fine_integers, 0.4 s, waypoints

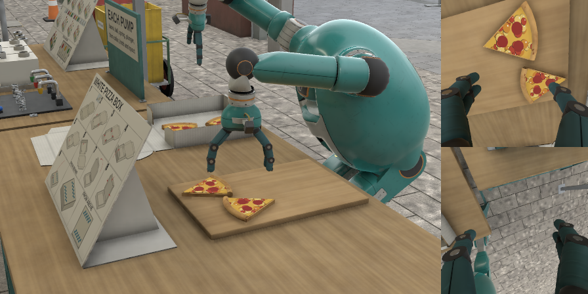R 438 -307 171, -1 -28 -96, -6 -96 28, 126, tips 0 -75 145, 12 73 147, -12 74 147. L 526 508 90, 1 -1 -100, 99 -11 1, 116, tips 0 67 145, 12 -66 147, -12 -66 147. Base. Camera 907 1736 647, -24 -90 -37, -96 26 0
43818,-30731,17080,28578,-810,1,12610,0,-7512,14521,1151,7341,14697,-1152,7399,14697,52584,50791,9010,23347,20840,65,11615,0,6729,14525,1151,-6613,14658,-1152,-6577,14698,0,0,0

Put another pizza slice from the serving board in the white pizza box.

43823,-30751,17082,28572,-810,-11,12577,0,-7514,14517,1152,7349,14691,-1152,7321,14714,51728,58470,8658,20661,23614,128,11567,0,6719,14530,1151,-6576,14627,-1151,-6568,14706,-41,-40,1
